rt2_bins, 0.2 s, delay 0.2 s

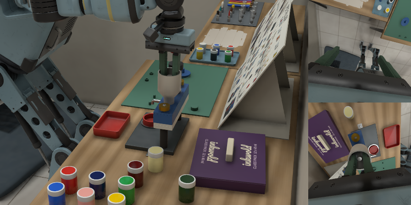R 579 -509 192, 0 0 -100, -100 9 0, 18. L 353 238 357, 0 0 -100, 0 -100 0, 110. Camera 849 -1649 703, -23 86 -45, 96 26 1

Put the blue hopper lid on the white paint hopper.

0 128 131 158 128 128 128 212 128 128 128 128 128 128 0
